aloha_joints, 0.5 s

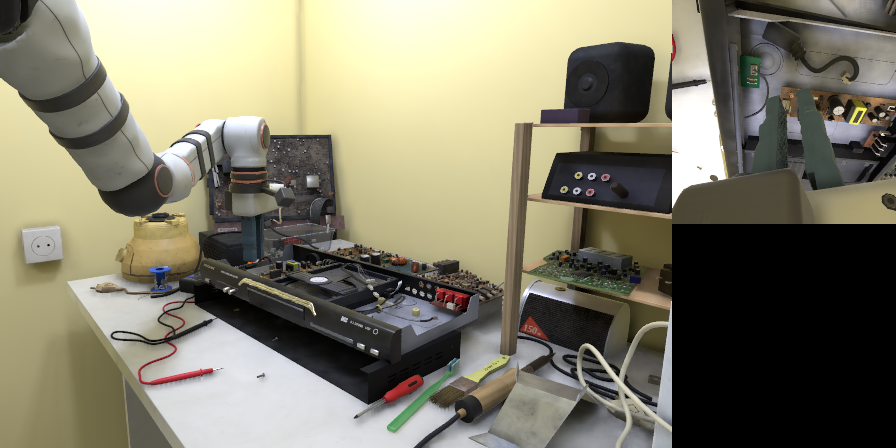R joints 32 5 75 4 -107 -78, 491 -255 844, 0 0 -100, 97 -23 0, 13. Torso joints 789. Camera -353 -533 1070, 97 14 -19, 15 -99 0
[0.566, 0.083, 1.307, 0.073, -1.874, -1.357, 0.14, 0.789]

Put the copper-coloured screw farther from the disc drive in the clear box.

[0.574, 0.083, 1.322, 0.074, -1.897, -1.356, 0.14, 0.767]
